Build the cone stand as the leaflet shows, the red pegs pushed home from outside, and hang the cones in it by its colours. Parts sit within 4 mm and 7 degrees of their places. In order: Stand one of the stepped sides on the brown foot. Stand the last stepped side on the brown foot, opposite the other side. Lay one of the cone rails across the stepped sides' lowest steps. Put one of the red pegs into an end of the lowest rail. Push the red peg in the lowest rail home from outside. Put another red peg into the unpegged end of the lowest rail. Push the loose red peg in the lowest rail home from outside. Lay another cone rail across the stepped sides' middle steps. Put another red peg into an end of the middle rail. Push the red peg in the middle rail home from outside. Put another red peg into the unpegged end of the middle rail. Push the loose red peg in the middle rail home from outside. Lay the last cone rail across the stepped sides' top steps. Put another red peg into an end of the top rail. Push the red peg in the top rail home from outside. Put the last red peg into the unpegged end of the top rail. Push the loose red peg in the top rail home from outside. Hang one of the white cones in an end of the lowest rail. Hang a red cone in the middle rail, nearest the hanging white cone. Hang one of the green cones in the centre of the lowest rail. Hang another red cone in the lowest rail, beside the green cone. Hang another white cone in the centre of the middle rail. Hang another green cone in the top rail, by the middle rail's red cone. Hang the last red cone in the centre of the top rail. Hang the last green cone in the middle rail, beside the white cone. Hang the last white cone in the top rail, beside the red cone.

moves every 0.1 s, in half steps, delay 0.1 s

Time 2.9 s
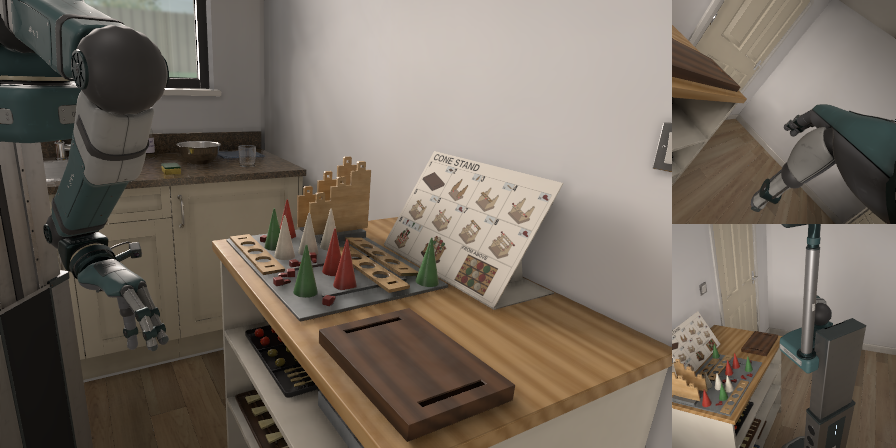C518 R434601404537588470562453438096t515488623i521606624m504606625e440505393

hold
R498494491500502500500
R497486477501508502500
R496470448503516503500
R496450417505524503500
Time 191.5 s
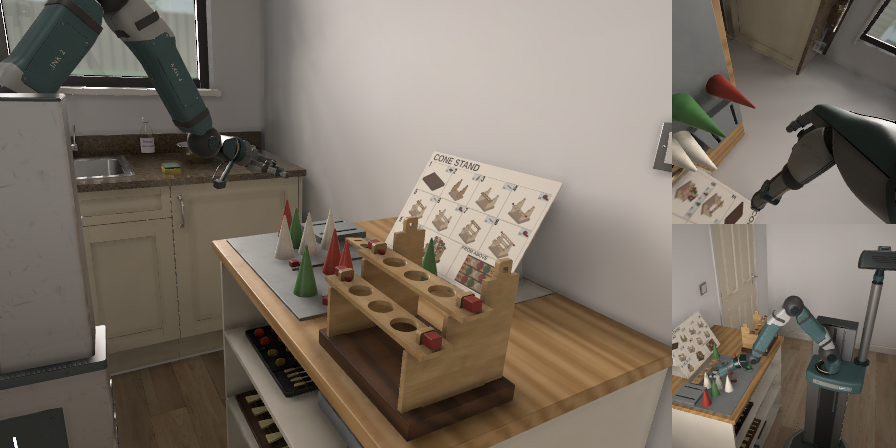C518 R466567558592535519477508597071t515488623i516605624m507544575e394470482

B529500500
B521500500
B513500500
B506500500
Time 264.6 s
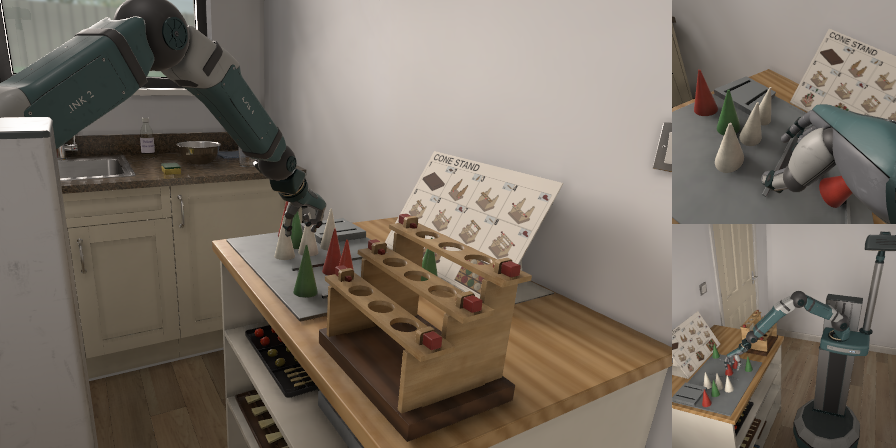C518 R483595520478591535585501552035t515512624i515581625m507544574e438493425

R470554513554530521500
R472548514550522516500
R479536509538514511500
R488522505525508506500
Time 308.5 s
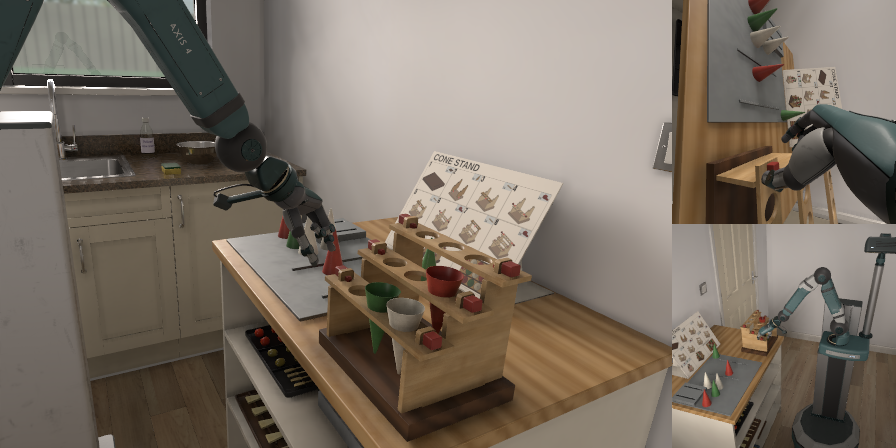C518 R498578446538591483544499590034t515513625i515581625m507543574e423461394

R502528577537562544500
R509536574540564539500
R511542575543564533500
R513544573547560526500
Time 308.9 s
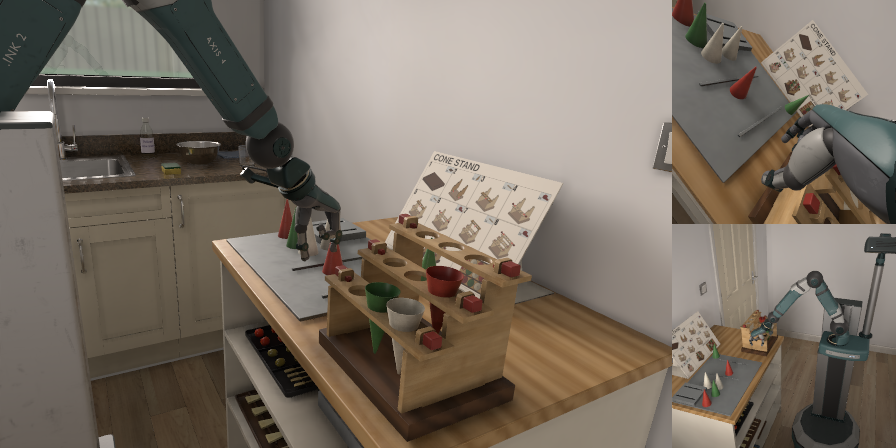C518 R497584462500600500578500563034t515513625i515581625m507543574e430467403

R515546574548556522500
R513548573552548517500
R513548573552542513500
R511550573553536509500
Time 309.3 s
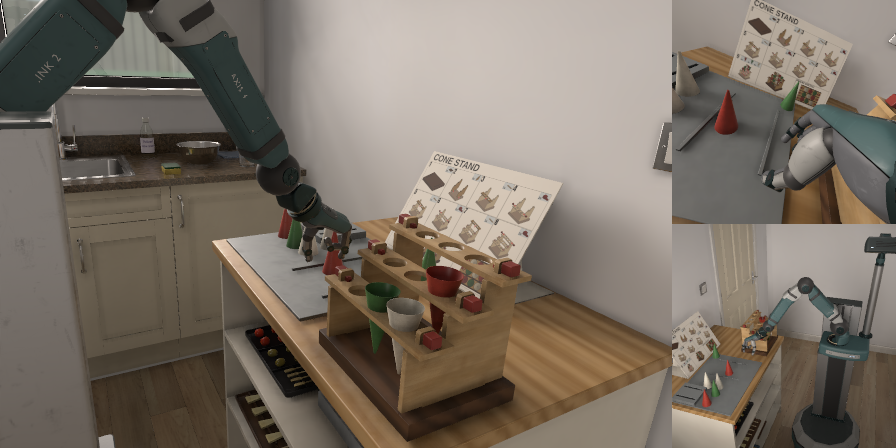C518 R499593479490593536596500527034t515513625i515581625m507543574e438476413

R511550573554530507500
R512550571553522503500
R511546564547518501500
R507534547537510501500
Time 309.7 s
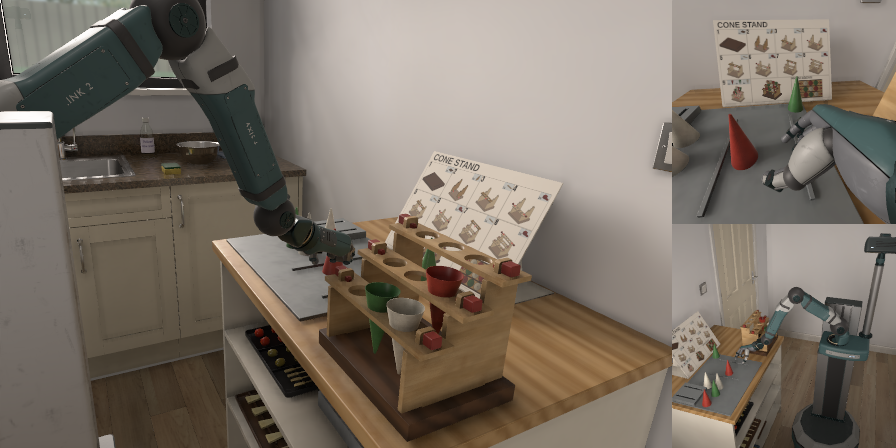C518 R502603495497572569600500505034t515513625i515581625m507543574e445491424

R505522530525506500500
R503510513513502499500
hold
hold
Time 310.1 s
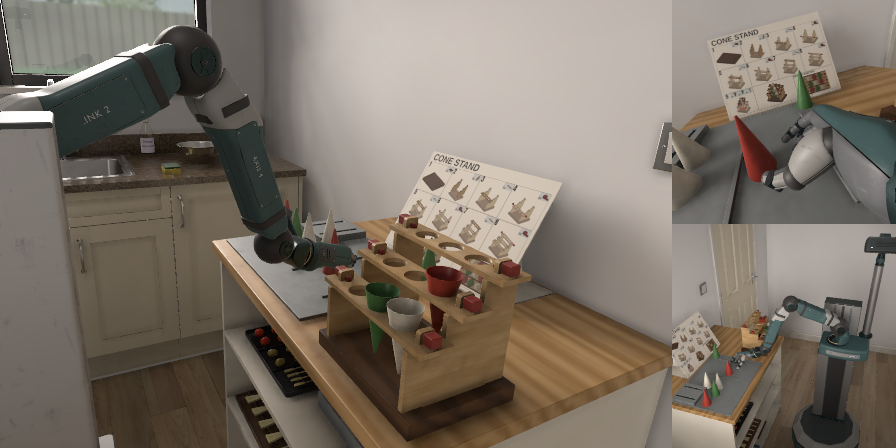C518 R503608503500558582600500499034t515513625i515581625m507543574e448501430

hold
R501508513
R500518527500496498500
R500524535
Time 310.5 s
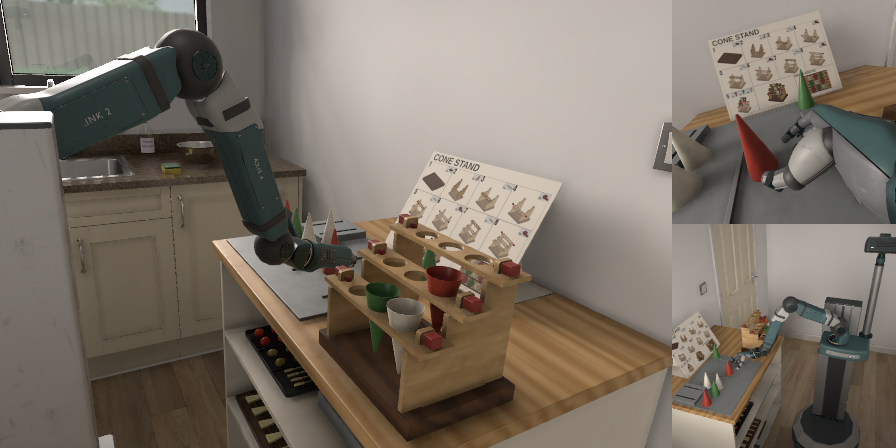C518 R504609505500557582600500500034t515513625i515581625m507543574e448502431

R500524535500496500500
R499522531
R500518527500498500500
R501512515500498500500
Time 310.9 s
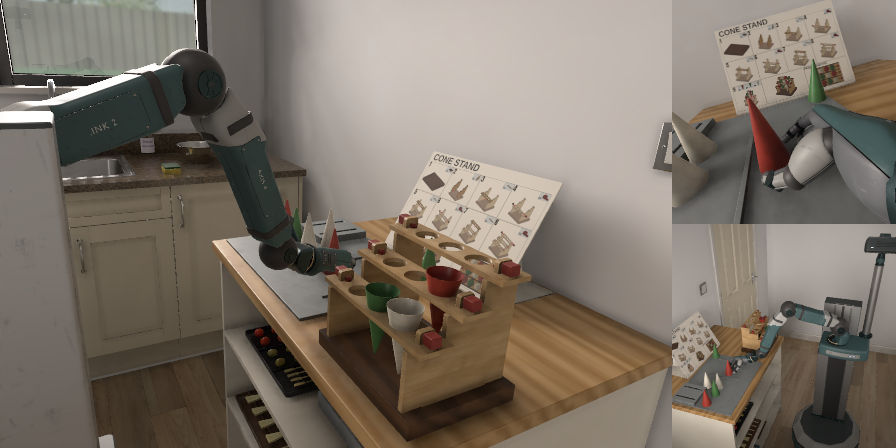C518 R503614512498557582600500503034t515513625i515581625m507543574e448509434

R499504504
hold
Rt500505500i500495500
hold
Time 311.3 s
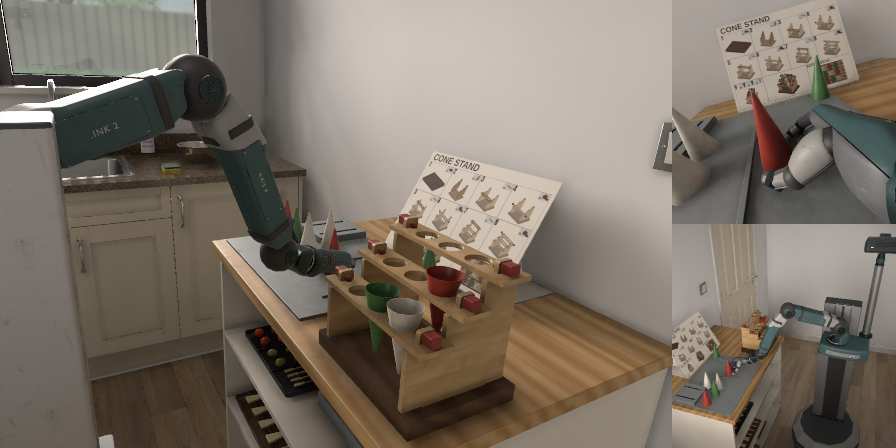C518 R503615513497557582600500503034t515513625i515581625m507543574e448510435

Rt500505500i500495500
Rt500501500i501499500
Ri501498500m500500499
R500496500m500500498
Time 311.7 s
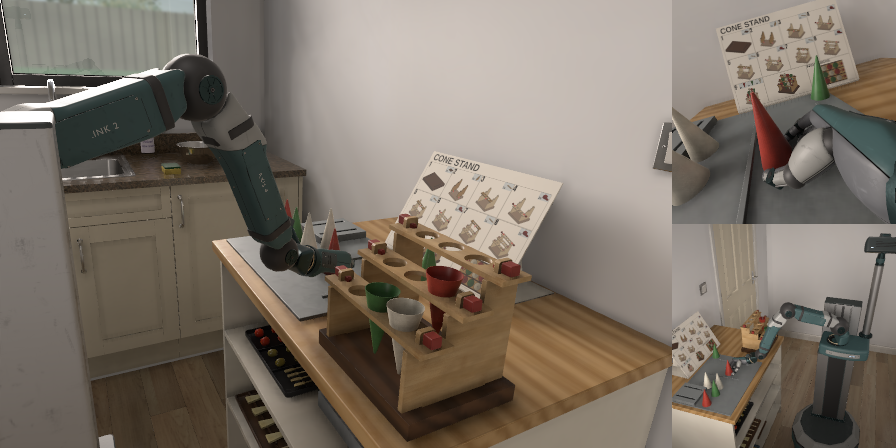C518 R503615513497557582600500503030t515516625i515577625m507543574e448510435

R500490500t500502500i500497500
R500478500m500500498
R500462500
R500436500
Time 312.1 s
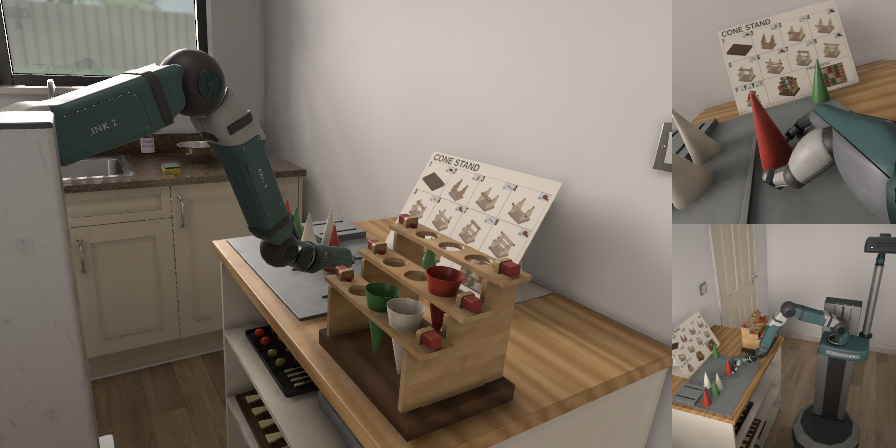C518 R503612513497557582600500503030t515515625i515577626m507544572e448509435

R500412500t500503499
R498398500
R498400500
R500422502
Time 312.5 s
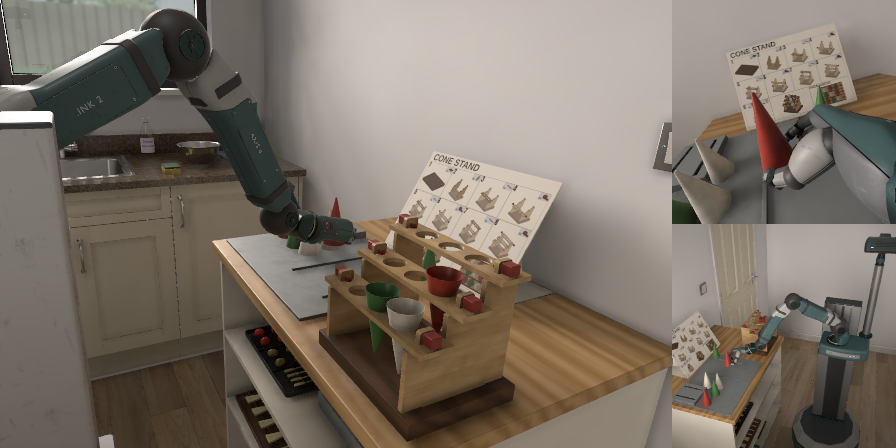C518 R503596513498557582600500503029t515516624i515577626m507544571e444496430

R500448502
R500474502
hold
R500498500
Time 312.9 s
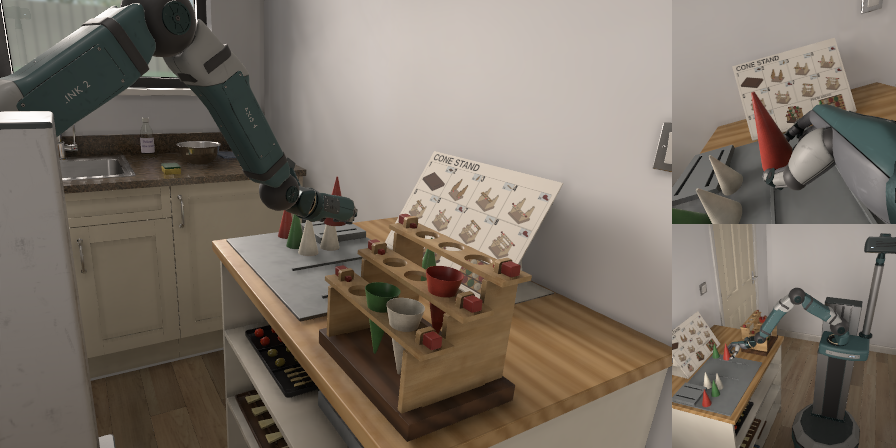C518 R503584513497557582600500503029t515516624i515577626m507544571e440488426

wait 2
R502496492494498501500
R504490483484496500500
R510480465467490498500
R516474452454484495500
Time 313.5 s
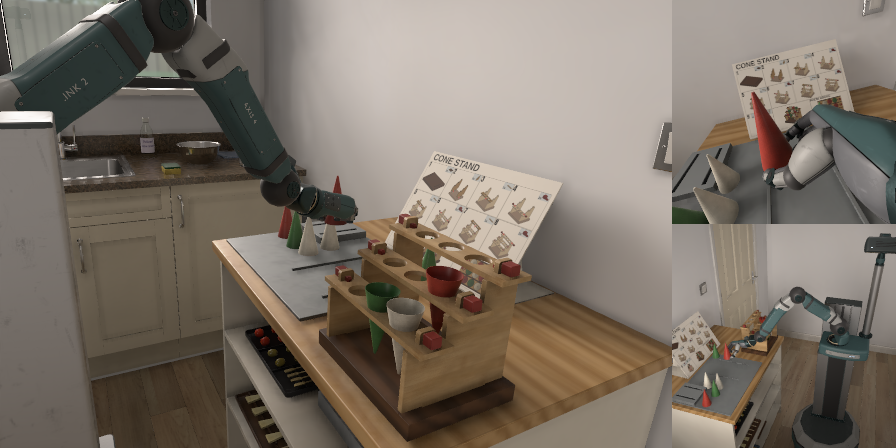C518 R504583512497562579600500504029t515516624i515577626m507544571e439486424

R518468445444476493500
R518468441441468490500
R518466441442460486500
R517468440443452482500
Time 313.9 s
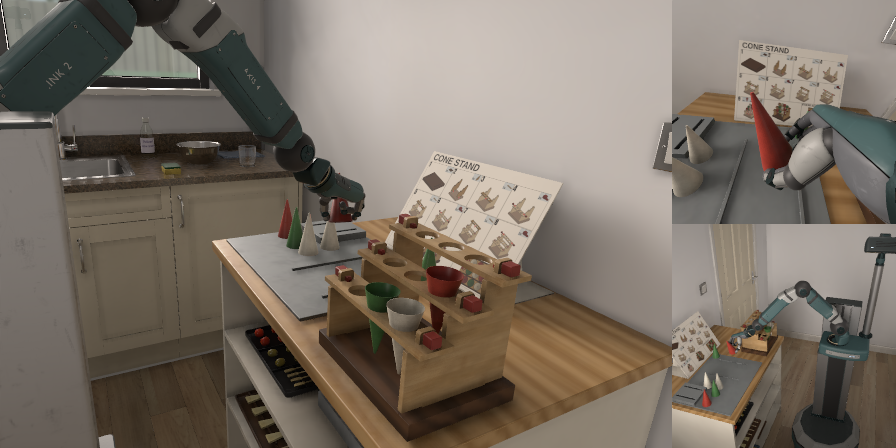C518 R507578499490586549598499521029t515516624i515577626m507544571e437478416

R516470442444444476500
R514472444449436471500
R512476441453434466500
R510476441458432461500
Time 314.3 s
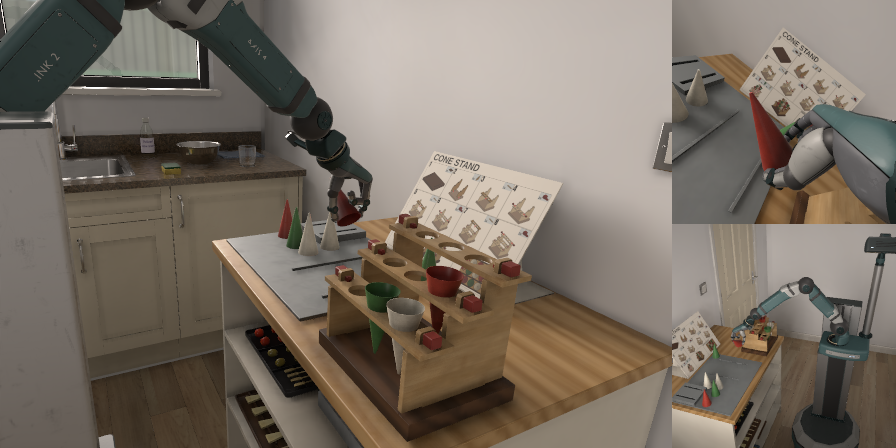C518 R510572486496600509582499558029t515516624i515577626m507544571e436474411

R507476438461434456500
R506478434467440451500
R507478430471446448500
R507480430476454445500
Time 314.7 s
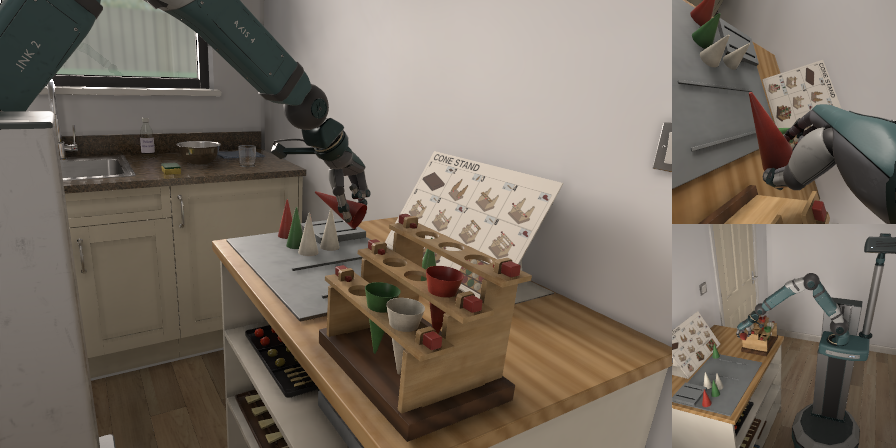C518 R513567472529595486546499589029t515516624i515577626m507544571e431468404

R509480430481464444500
R509482428485472443500
R512484427487480441500
R512484427489486442500
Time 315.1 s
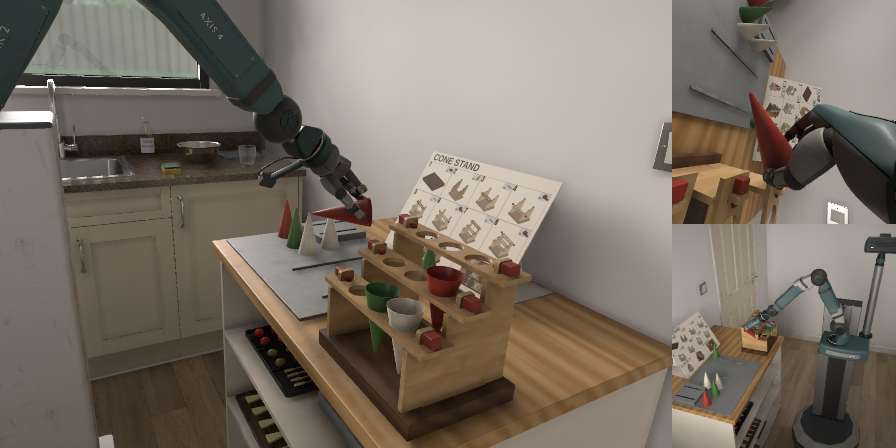C518 R516562459564576487521499598029t515516624i515577626m507544571e425462396

R513484429489492442500
R515484430492498440500
R517484428492502440500
R517486428492506440500
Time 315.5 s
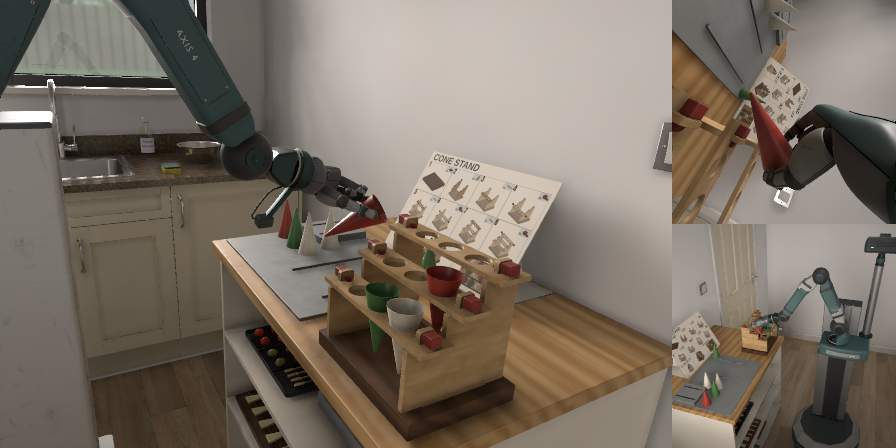C518 R519557443593536489512500599029t515516624i515577626m507544571e426462393

R519486430492510440500
R520490435491512444500
R517504447490512454500
R511524464493510468500
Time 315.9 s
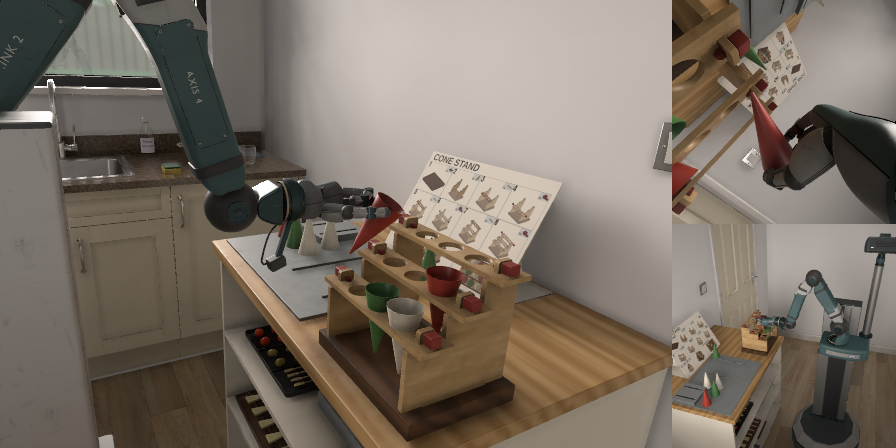C518 R523552429598495482518500598029t515516624i515577626m507544571e438468395

R505548481496506483500
R497566495499502494500
R489566503500498498500
R482558506
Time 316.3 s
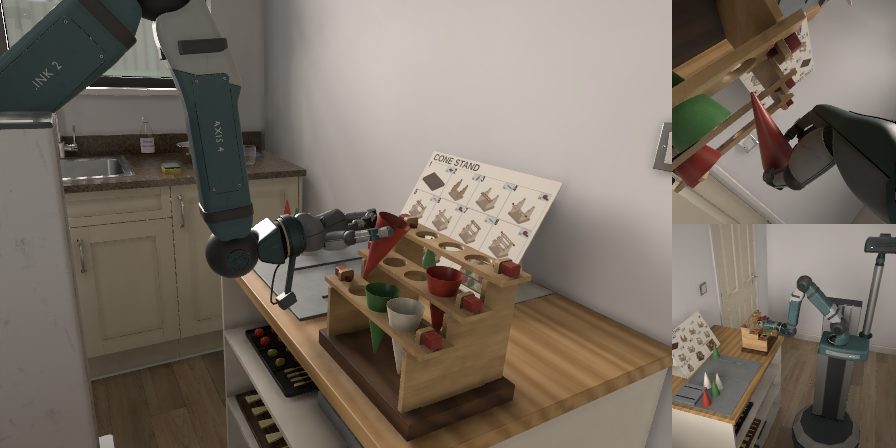C518 R523560424595480479522500598029t515516624i515577626m507544571e451480400

R480546505500498500500
R482538506500498500500
R491522504500498500500
hold
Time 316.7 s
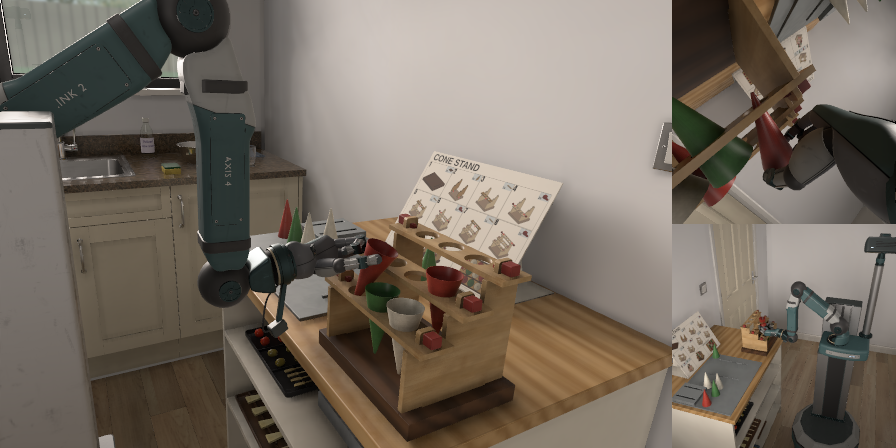C518 R520571425596479480520500598029t515516624i515577626m507544571e458489404

R498498501501500504500
R494494501502498507500
R492494500502498511500
R492494500502498511500
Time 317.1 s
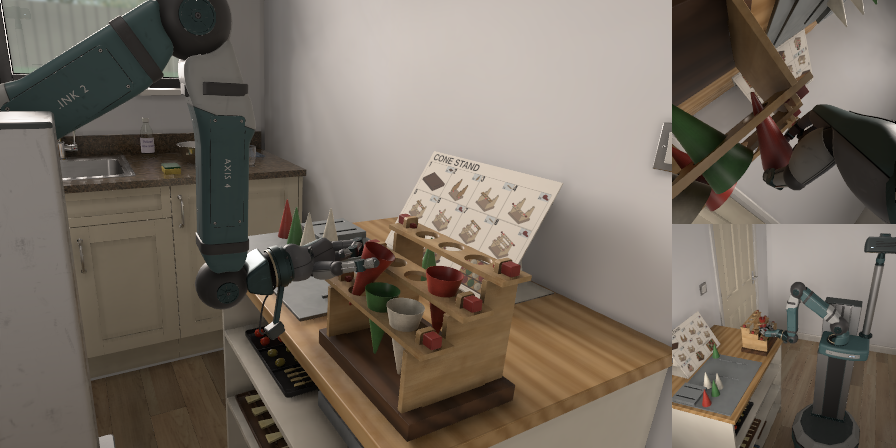C518 R519571425596482481519500598029t515516624i515577626m507544571e457488405

R491492502503498511500
R493492502503498511500
R494492501501498513500
R492492500501498513500
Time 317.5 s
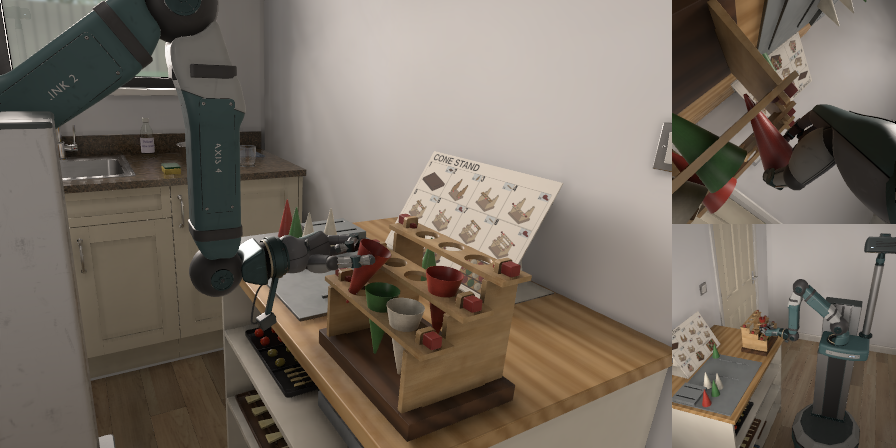C518 R517570426598490482518499598029t515516624i515577626m507544571e453483403

R491492502503498511500
R491494502502498511500
R493494502501500513500
R494492501503500513500
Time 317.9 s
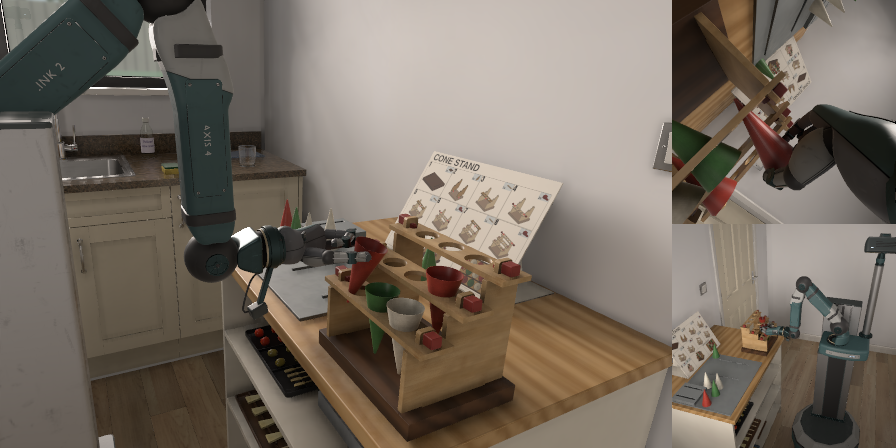C518 R516569426598498483517500598029t515516624i515577626m507544571e449478401

R492494500503500511500
R493494502502500511500
R495494503501500513500
R495494503502500517500
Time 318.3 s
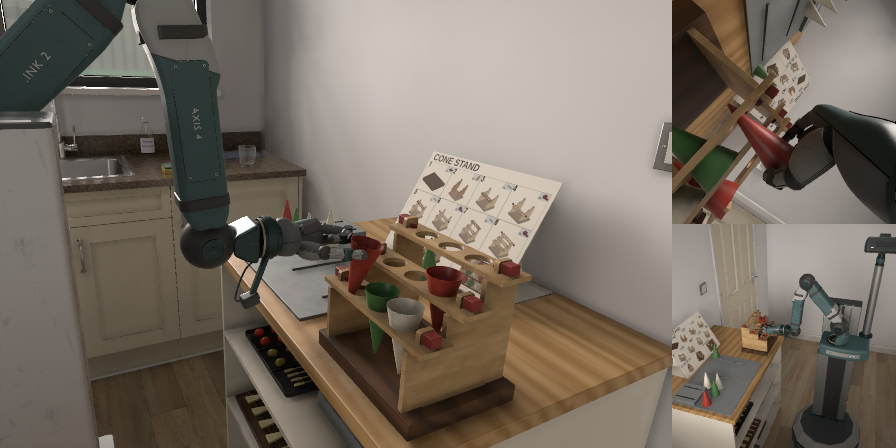C518 R514568426598507483517500599029t515516624i515577626m507544571e444473399

R494494501504500517500
R494494501504500517500
R495496503504502517500
R495496503504502517500
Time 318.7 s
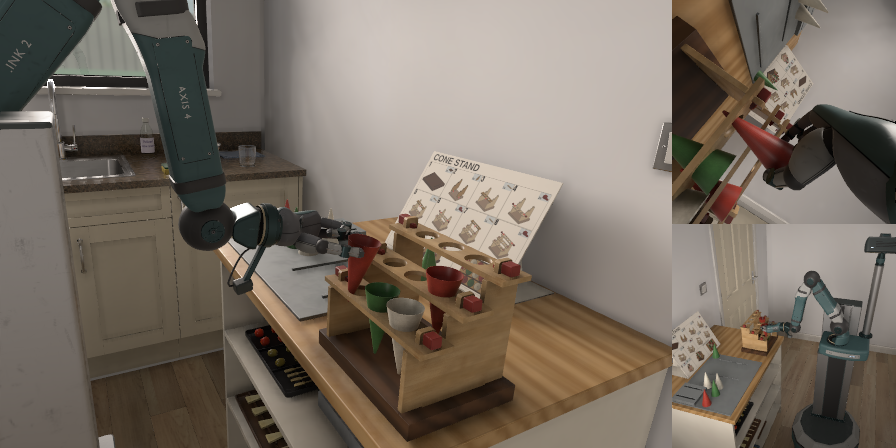C518 R513568426597519483517500598029t515516624i515577626m507544571e438468396

R496494501502502517500
R496494501502502517500
R497496503504502517500
R497496503504502517500
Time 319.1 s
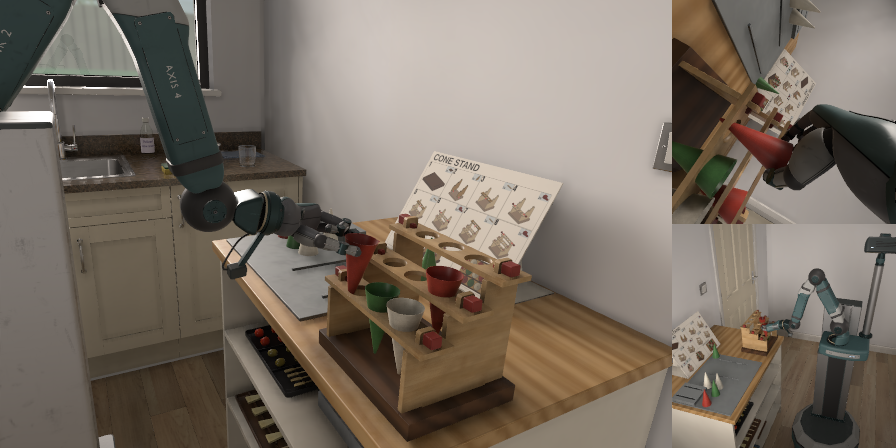C518 R512567427593531482519500598029t515516624i515577626m507544571e431464393

R498496501504504517500
R496496501504504519500
R496496501504504519500
R497494503504504517500
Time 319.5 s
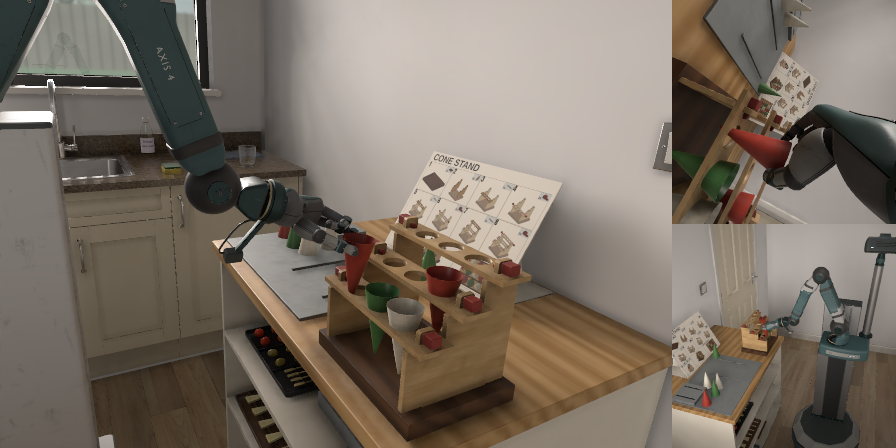C518 R511567427588544481521500598029t515516624i515577626m507544571e426461390

R497496503504504517500
R498496501504504515500
R496496501504504515500
R498496501503504513500
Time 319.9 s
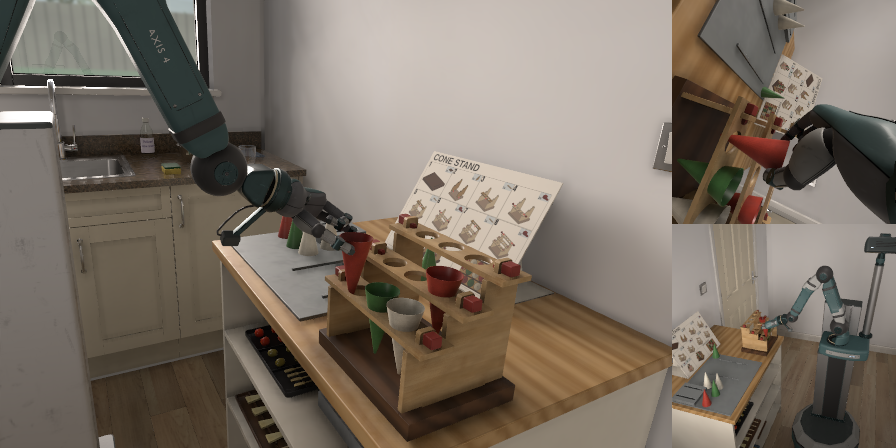C518 R510567427581555480524500597029t515516624i515577626m507544571e422459388

R498498501502502509500
hold
hold
hold
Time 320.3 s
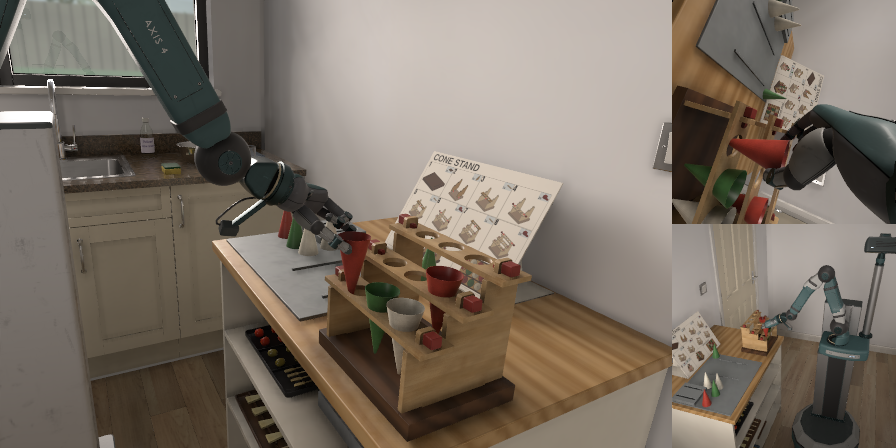C518 R509566428577560479527500596029t515516624i515576626m507544571e420458387

R504512499502502499500
R509526498
R513544497503504497500
R515556496505504497500
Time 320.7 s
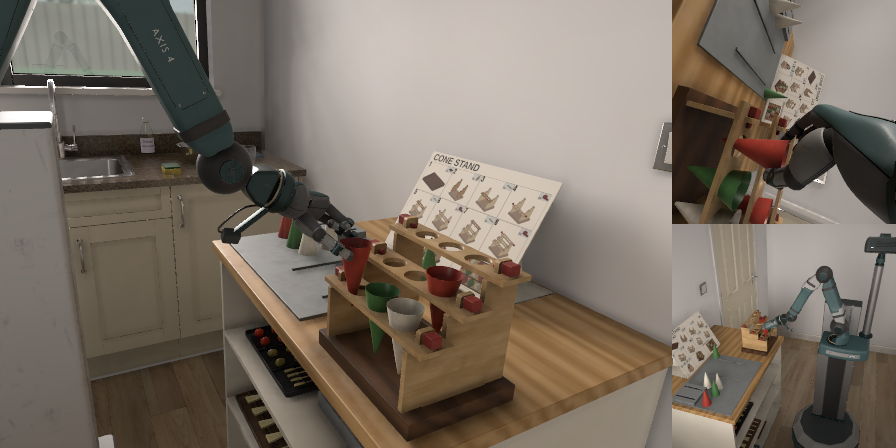C518 R511570427577560479528499596029t515516624i515576626m507544571e423460389

R513554497505504497500
R509542498503502497500
R504528499
R502520499t500501500
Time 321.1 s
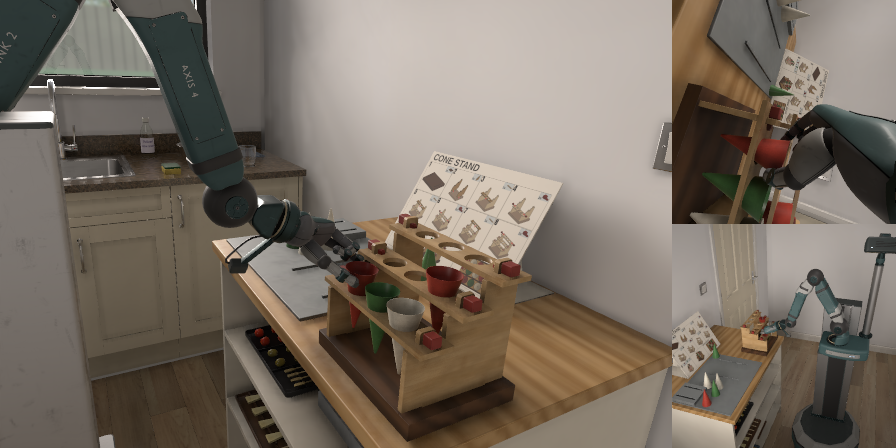C518 R513580427578559479530495595029t515516624i515576626m507544571e434466394

R500510500i500499500
Rt500499500i500501500
Rt500497500i500504500
R500500500t500497500i500503500
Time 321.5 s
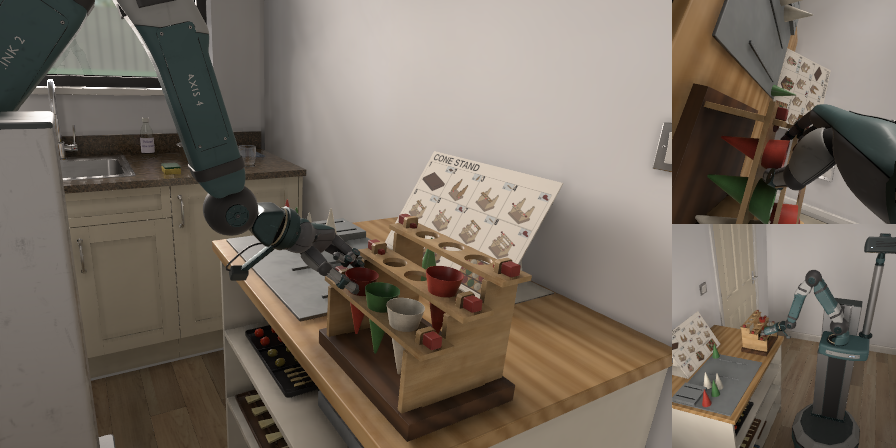C518 R513582427578559479530495595029t515516624i515577626m507544571e437467395

Ri500503500
R500500500m500500501
R491494502m500500502
R483486504500498500500
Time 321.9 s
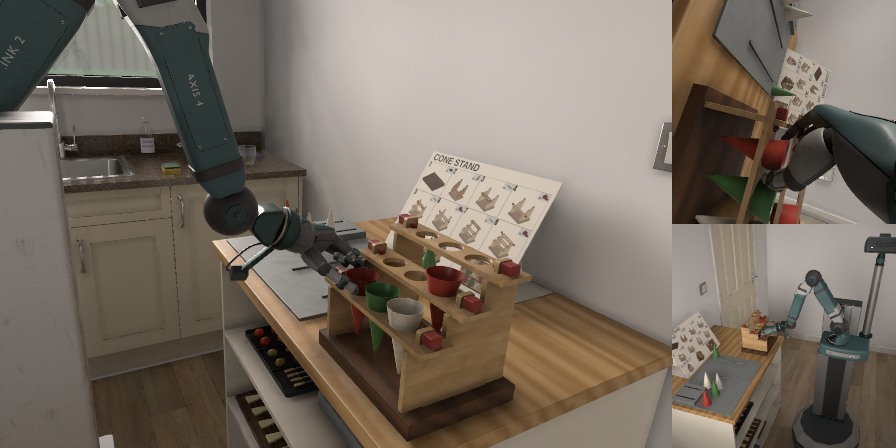C518 R513582427578559479530495595034t515513624i515581626m507544572e437467395

R474476506500496500500m500500502
R467470508500494500500i500499500
R469472507
R478480505500496500500
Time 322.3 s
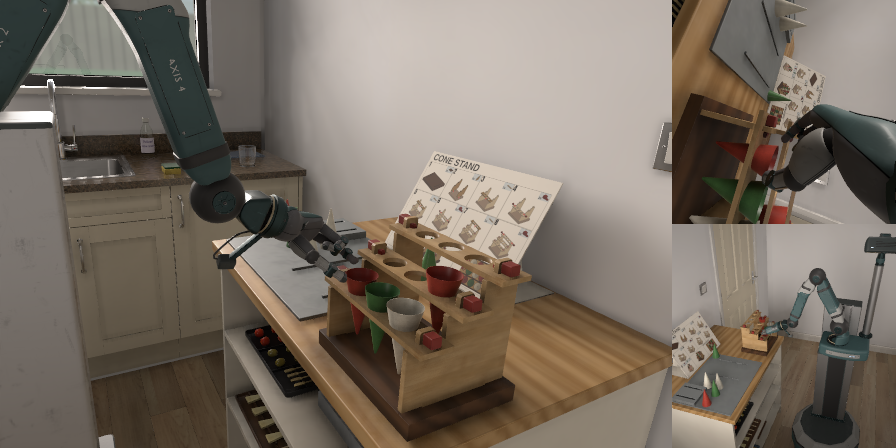C518 R507577428579559481527495596034t515513624i515580626m507543574e431464393

R491490504
hold
hold
hold
R497502512501500506500i500501500
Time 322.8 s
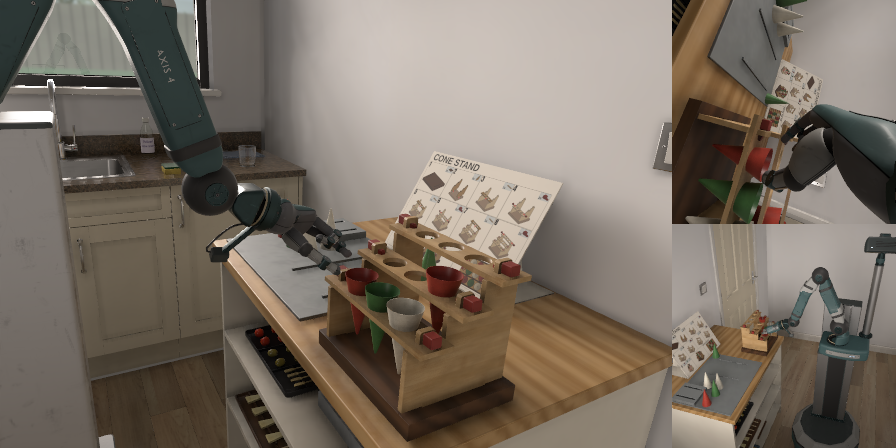C518 R506575429579559482525495597033t515513624i515580626m507543574e427462392

R496502526503500513500
R495502548506500524500
R494504568508502535500
R492506583510506542500
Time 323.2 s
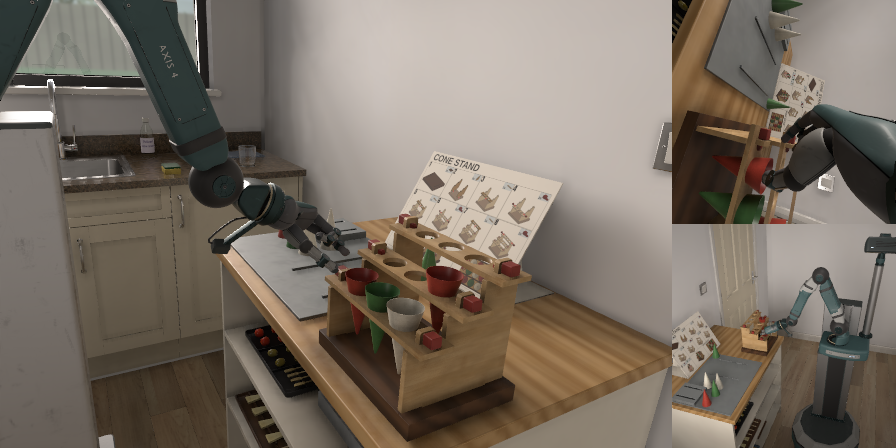C518 R505576434573566483526496597034t515513624i515581626m507543574e426461393

R490506590514512545500
R490506594516516545500
R490508594516522543500
R490510594519528542500
